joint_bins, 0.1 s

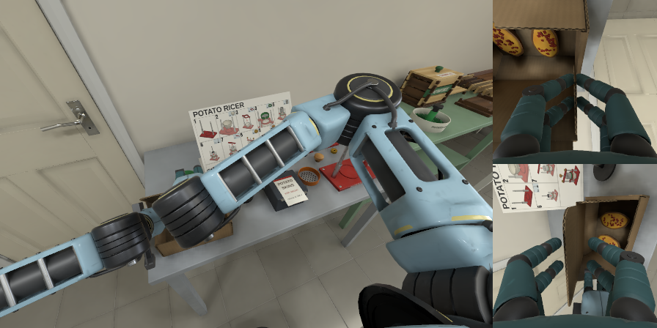R joints 103 22 -99 129 -126 96 110, 440 -24 243, 72 -4 -69, -69 3 -72, 34, tips 19 -25 131, 19 25 131, -19 25 131, -19 -25 131. L joints 66 43 -84 128 -151 87 172, 478 101 138, 65 0 -76, 3 100 2, 0, tips 19 7 131, 19 -7 131, -19 -6 131, -19 8 130. Torso joints 703. Base. Head -22 44. Camera 130 -30 607, 67 -27 -70, -37 -93 0

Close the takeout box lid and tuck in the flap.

128 128 128 128 128 128 128 55 128 128 128 128 128 128 128 128 128 128 128 128 128 128 128 129 128 129 128 0 128 132 130 128 120 131 128 121 131 128 134 131 128 128 128 128 128 128
